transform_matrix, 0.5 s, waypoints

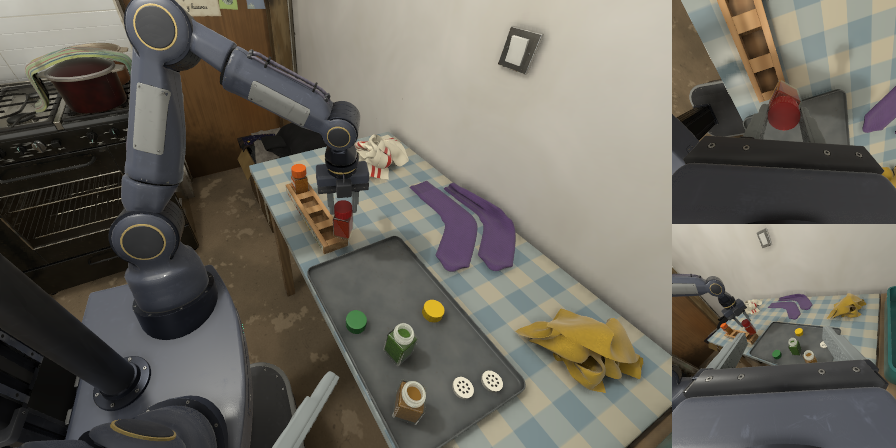R 319 -265 1166, 71 64 -28, 60 -76 -24, 110. L 461 219 964, 7 8 -99, 97 -25 5, 43. Base. Camera 264 -300 1453, 23 67 -70, 95 -32 1
right matrix: 0.369 0.598 0.712 0.319 -0.006 -0.764 0.645 -0.265 0.929 -0.242 -0.279 1.166; gripper: 0.110
left matrix: 0.240 0.968 0.071 0.461 0.966 -0.246 0.077 0.219 0.092 0.050 -0.994 0.964; gripper: 0.043
base: 0.000 0.000 0.000

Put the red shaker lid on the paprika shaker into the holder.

right matrix: 0.368 0.597 0.713 0.319 -0.006 -0.765 0.644 -0.266 0.930 -0.241 -0.278 1.166
left matrix: -0.428 0.899 0.089 0.420 0.901 0.417 0.116 0.356 0.067 0.130 -0.989 0.965; gripper: 0.034
